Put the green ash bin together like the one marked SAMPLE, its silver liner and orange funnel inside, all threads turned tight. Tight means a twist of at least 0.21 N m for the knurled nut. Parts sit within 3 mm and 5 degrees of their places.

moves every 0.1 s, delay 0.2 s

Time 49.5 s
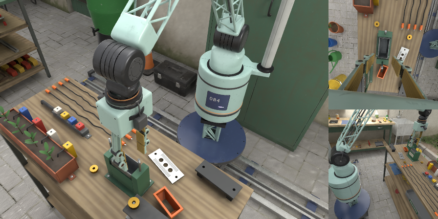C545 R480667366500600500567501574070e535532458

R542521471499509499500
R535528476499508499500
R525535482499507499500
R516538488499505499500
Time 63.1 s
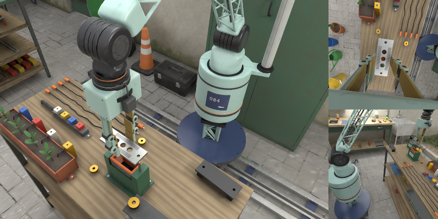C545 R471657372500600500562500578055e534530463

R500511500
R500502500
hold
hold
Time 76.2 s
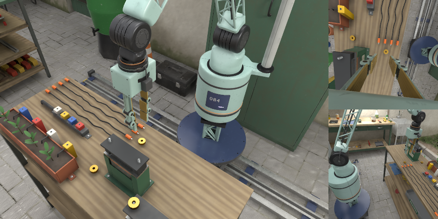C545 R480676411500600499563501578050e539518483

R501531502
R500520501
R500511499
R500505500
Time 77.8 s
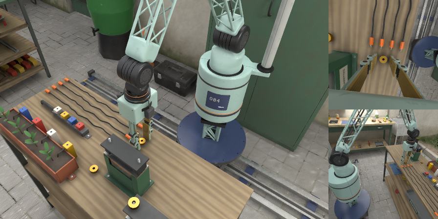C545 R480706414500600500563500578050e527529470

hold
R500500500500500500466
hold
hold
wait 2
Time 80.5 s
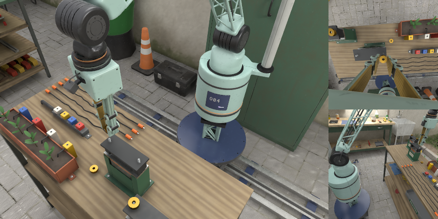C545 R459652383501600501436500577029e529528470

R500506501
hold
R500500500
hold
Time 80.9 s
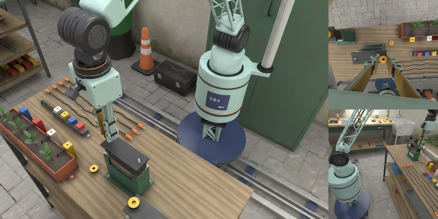C545 R458656383500600500436500577029e528529468

hold
hold
R500504500
R500507500
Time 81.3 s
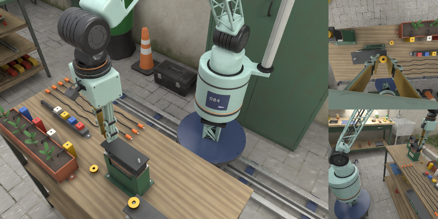C545 R458656382500600500436500577029e528529468

R500507500500502500500
R500505500500505500500
R500504500500508500500
R500504500500510500500
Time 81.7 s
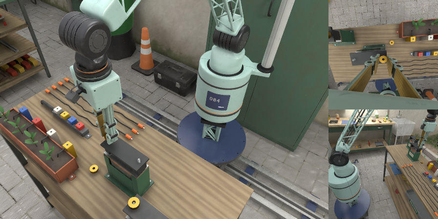C545 R458658382500600500438500579029e527530468

R500504500500511500500
R500504500500511500500
R500503500500509500500
R500502500500506500500
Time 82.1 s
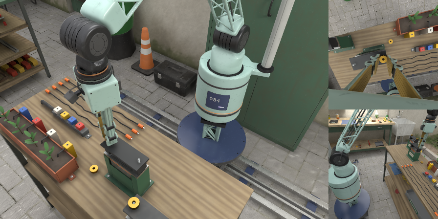C545 R458660382500600500451500587029e527530467

R500502500500503500500
hold
hold
R500502500500517500500
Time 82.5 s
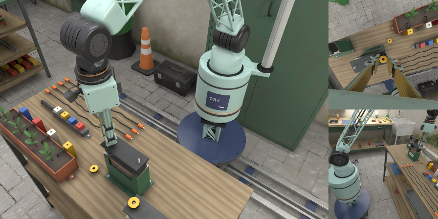C545 R458661383500600500458500591029e527530467

R500502500500534500500
R500502500500540500500
R500502500500540500500
R500502500500540500500
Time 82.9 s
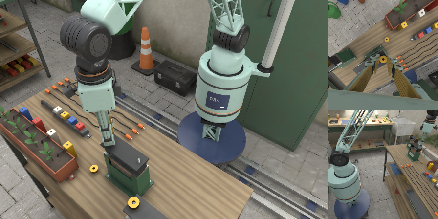C545 R458661383500600500490500600029e527530467

R500502500500540500500
R500502500500540500500
R500502500500540500500
R500502500500540500500
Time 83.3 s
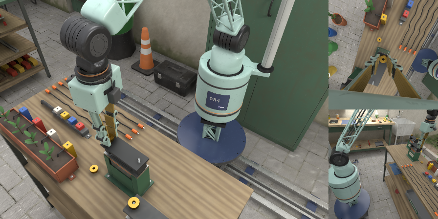C545 R458661382500600500549500587029e527530467

R500502500500540500500
R500502500500540500500
R501502500500540500500
R501502500500540500500
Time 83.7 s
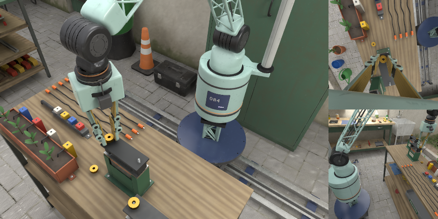C545 R458661382500600500591500542029e527530467

R501502500500540500500
R500502500500540500500
R501502500500540500500
R501502500500540500500
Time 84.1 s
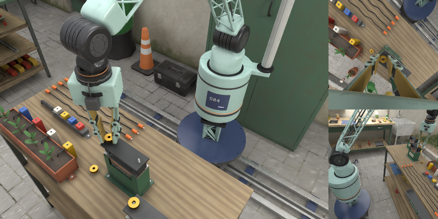C545 R458661382500600500598500482029e527530467

R501502500500540500500
R501502500500540500500
R501502500500540500500
R501502500500540500500
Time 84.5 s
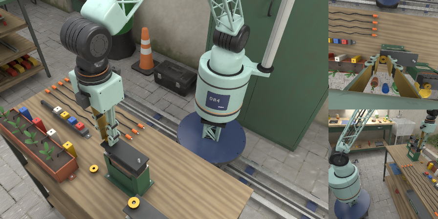C545 R458661382500600500570500429029e527530467

R501502500500540499500
R501502500500540499500
R501502500500540500500
R501502500500540500500
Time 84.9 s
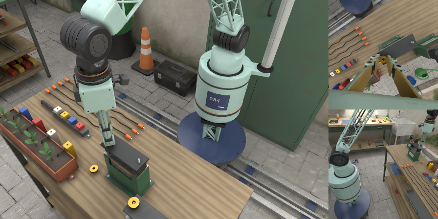C545 R458661382500600500516500401029e527530467

R501502500500540499500
R501502500500540499500
R501502500500540500500
R501502500500540500500
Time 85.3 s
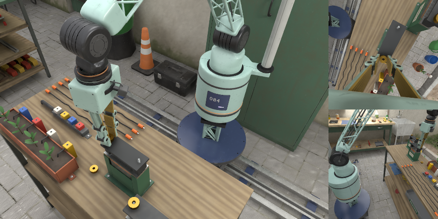C545 R458661383500600500456500410029e527531467

R501502500500540500500
R501502500500540500500
R501502500499540500500
R501502500499540500500
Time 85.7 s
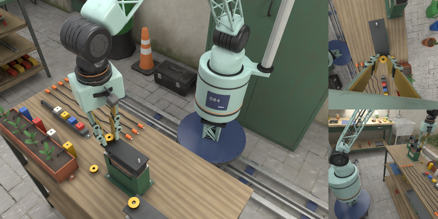C545 R458661383500600500412500452029e527531467

R501502500500540500500
R501502499500540500500
R501502500500540500500
R501502500500529500500
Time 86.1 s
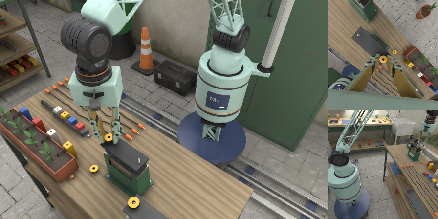C545 R458661383500600500401500511029e527530467

R500502500500513500500
hold
hold
R501502499500500500510
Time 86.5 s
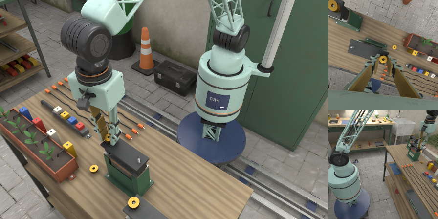C545 R458661383500600500410500544029e527530467

R501502499500500500508
hold
R500502500
R500500501500496500500
R500499500500481500500
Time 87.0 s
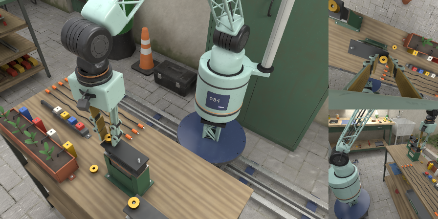C545 R458661382500600500411500545039e527531467

R500499500500466500500
R500500500500460500500
R500500500500460500500
R500500500500460499500
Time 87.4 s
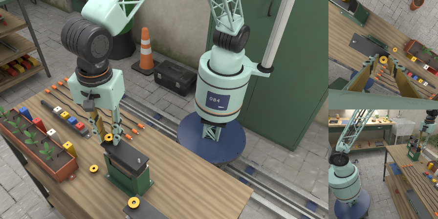C545 R458661382500600500402500518037e527530467

R500499500500460499500
R500500500500460500500
R500500500500460500500
R500500500500461500500
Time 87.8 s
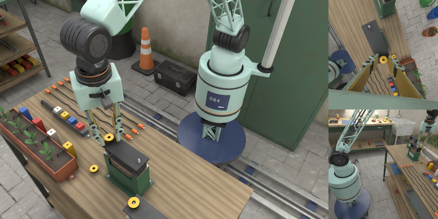C545 R458661382500600500413500450037e527531467

R499499500500461500500
R500499500500460500500
R500500500500460500500
R500500500500460500500
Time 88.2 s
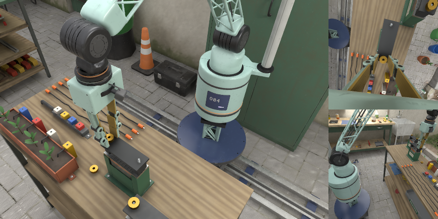C545 R458661382500600500451500413037e527531467

R500500500500460500500
R500500500500460500500
R500500500500461500500
R500500500500460500500
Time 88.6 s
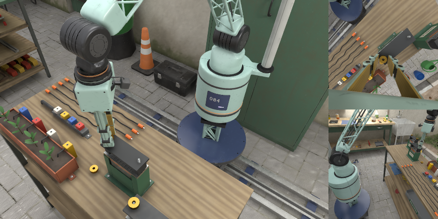C545 R458661382500600500511500401037e527531467

R500500500500460500500
R500500500500460500500
R500500500500460500500
R500500500500461500500
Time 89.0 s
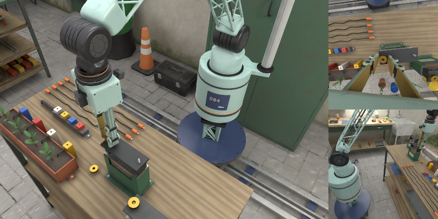C545 R458661382500600500567500425037e527531467

R500500500500460500500
R500500500500460500500
R500500500500460500500
R500500500500460500500
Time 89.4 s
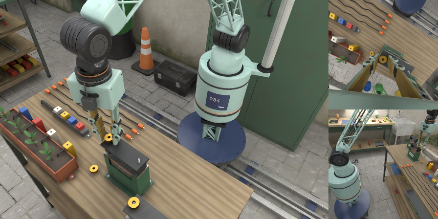C545 R458661382500600500598500478037e527531467

R500500500500461500500
R500500500500461500500
R500500500500460500500
R500500500500460500500
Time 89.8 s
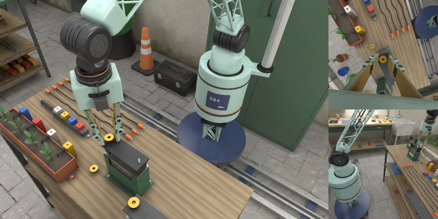C545 R458661382500600500589500546037e527531467

R500500500500460500500
R500500500500460500500
R500500500500460500500
R500500500500461500500
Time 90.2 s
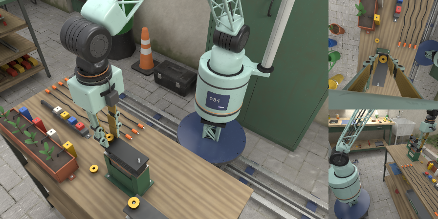C545 R458661382500600500552500585037e527531467

R500500500500461500500
R500500500500460500500
R500500500500460500500
R500500500500460500500
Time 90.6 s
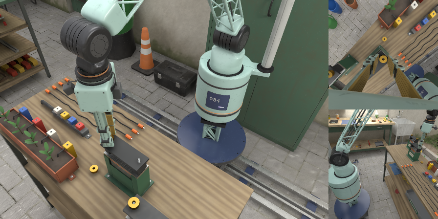C545 R458661382500600500486500599037e527530467

R500500500500467500479
R500500500500483500500
hold
hold
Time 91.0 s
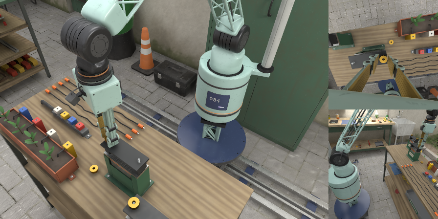C545 R458661382500600500437500578035e527530467

hold
hold
R500500500500506500500
R500500500500522500500
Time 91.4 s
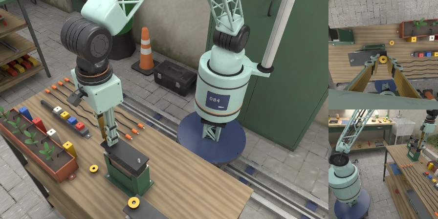C545 R458661383500600500437500577029e527530467

R500500500499535500500
R500500500499540500500
R500500500500540500500
R500500500500540499500
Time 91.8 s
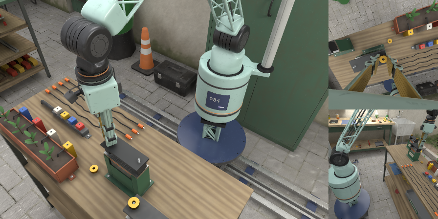C545 R458661383499600500470500595029e527530467

R500500500500540500500
R500500500500540500500
R500500500500540500500
R500500500500540500500
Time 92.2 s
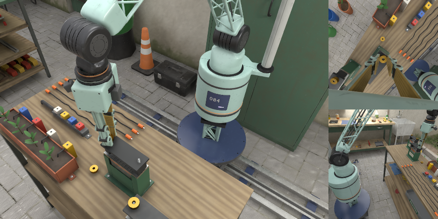C545 R458661382500600500531500595029e527530467

R500500500500539500500
R500500500500540500500
R500500500500540500500
R501500500500540500500
